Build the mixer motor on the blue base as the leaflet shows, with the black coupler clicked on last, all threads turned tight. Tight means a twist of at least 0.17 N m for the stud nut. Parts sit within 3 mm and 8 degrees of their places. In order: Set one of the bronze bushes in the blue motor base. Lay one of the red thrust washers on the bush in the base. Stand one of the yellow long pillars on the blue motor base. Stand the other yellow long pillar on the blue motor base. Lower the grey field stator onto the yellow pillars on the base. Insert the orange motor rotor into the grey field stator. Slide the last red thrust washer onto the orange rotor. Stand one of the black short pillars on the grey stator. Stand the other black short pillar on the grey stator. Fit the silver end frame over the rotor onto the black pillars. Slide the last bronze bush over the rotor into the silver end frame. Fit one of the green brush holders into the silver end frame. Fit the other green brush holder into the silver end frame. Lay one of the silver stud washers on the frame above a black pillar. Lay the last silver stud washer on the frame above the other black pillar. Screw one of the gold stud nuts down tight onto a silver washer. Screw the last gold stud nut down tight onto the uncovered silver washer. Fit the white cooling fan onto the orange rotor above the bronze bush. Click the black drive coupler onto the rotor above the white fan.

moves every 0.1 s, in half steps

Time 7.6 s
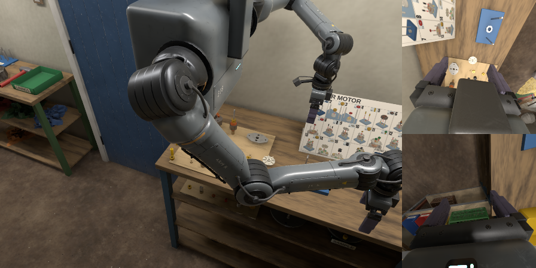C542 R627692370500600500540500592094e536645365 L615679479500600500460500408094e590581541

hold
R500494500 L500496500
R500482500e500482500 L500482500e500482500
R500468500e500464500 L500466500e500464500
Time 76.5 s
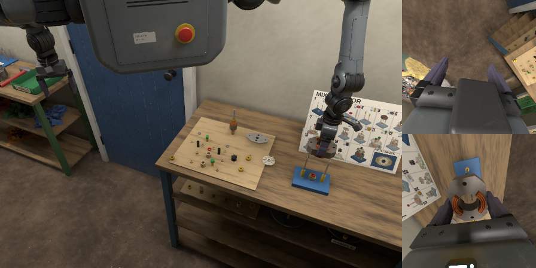C542 R622700452500600501464501407075e618556474 L365657489500600500597500522094e330559432

R509526493498500499500
R504508502
R501496503
R502492501
hold
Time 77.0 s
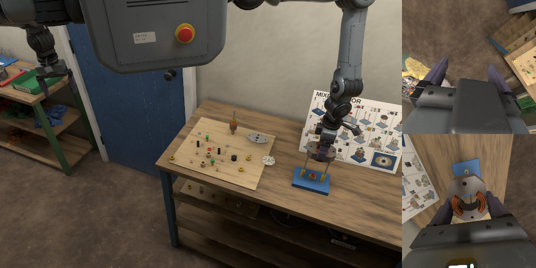C542 R623703452500600500463500407075e618561474 L365657489500600500597500522094e330559432

hold
hold
hold
hold
hold
R504490500
hold
R504490500
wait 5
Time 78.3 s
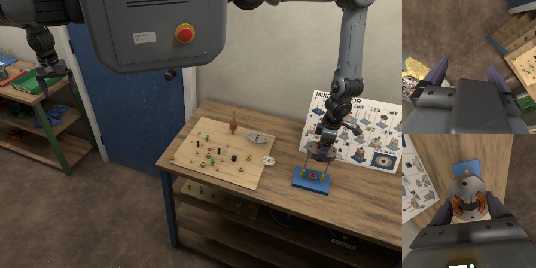C542 R623703452500600500463500407075e618561474 L365657489500600500597500522094e330559432

R502498501
R502506501500498500500
R502510501
R502508501
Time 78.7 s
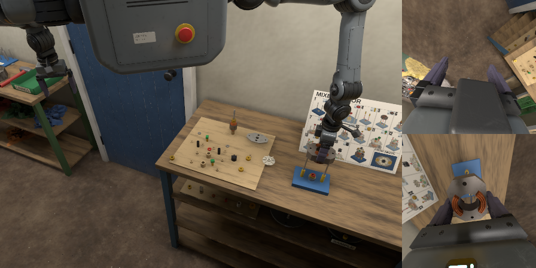C542 R623706452500600500464500407075e618564474 L365657489500600500597500522094e330559432

R502508501
R502512501
R504522500
R503530499
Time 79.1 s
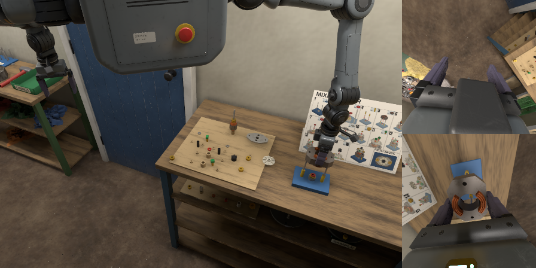C542 R623712452500600500464500407075e617569473 L365657489500600500597500522094e330559432

R502516501
R500508500
hold
hold
R500498500
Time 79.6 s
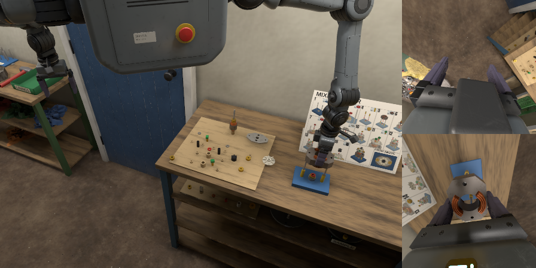C542 R623712452500600500464500407075e617570473 L365657489500600500597500522094e330559432

R500490500
hold
R502492501500500500500
R504500502
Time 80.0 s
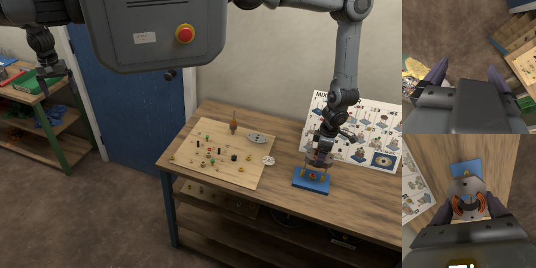C542 R623713452500600500464500407075e617570473 L365657489500600500597500522094e330559432

R503506499
R500502500
hold
hold
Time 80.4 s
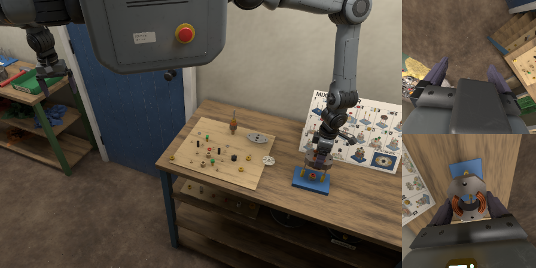C542 R623715452500600500464500407075e616572473 L365657489500600500597500522094e330559432

R504504502
R504522500
R503544499
R502556501
